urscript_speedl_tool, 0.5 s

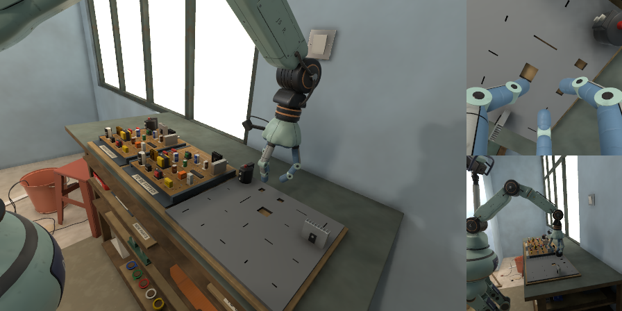R 128 283 511, -8 100 -6, 69 10 72, 42, tips 0 -29 147, 25 15 147, -26 15 146. Base. Camera 1197, 4 42 91, 100 -9 0

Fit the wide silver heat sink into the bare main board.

speedl(in_tool([-0.250, -0.036, 0.023, 0.01, -0.02, -0.01]), a=5)
rq_move(179)
set_thumb([0.000, 0.000, 0.000])
set_index([0.000, 0.000, 0.000])
set_middle([0.000, 0.000, 0.000])
set_base([0.000, 0.000, 0.000])
